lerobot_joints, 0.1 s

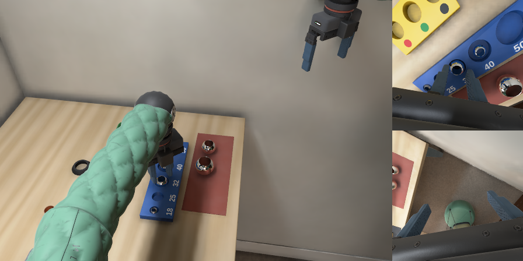R joints 112 36 -95 89 -73 98 -126, 831 -151 272, 0 0 -100, 0 -100 0, 110. L joints 106 44 -112 89 102 -79 43, 877 291 45, 0 0 -100, 3 -100 0, 33. Torso joints 549. Camera 330 502 734, 64 -36 -68, -50 -87 0
{"right_j1.pos": 112.1, "right_j2.pos": 35.8, "right_j3.pos": -95.1, "right_j4.pos": 89.3, "right_j5.pos": -72.6, "right_j6.pos": 97.9, "right_j7.pos": -126.1, "right_grip.pos": 100, "left_j1.pos": 106.5, "left_j2.pos": 43.8, "left_j3.pos": -112.0, "left_j4.pos": 88.9, "left_j5.pos": 101.6, "left_j6.pos": -79.3, "left_j7.pos": 43.5, "left_grip.pos": 30, "t1.pos": 548.8}

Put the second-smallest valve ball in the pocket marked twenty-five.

{"right_j1.pos": 112.1, "right_j2.pos": 35.8, "right_j3.pos": -95.1, "right_j4.pos": 89.2, "right_j5.pos": -72.6, "right_j6.pos": 97.9, "right_j7.pos": -126.2, "right_grip.pos": 100, "left_j1.pos": 105.7, "left_j2.pos": 43.8, "left_j3.pos": -109.2, "left_j4.pos": 86.3, "left_j5.pos": 105.4, "left_j6.pos": -78.7, "left_j7.pos": 40.9, "left_grip.pos": 27, "t1.pos": 548.5}
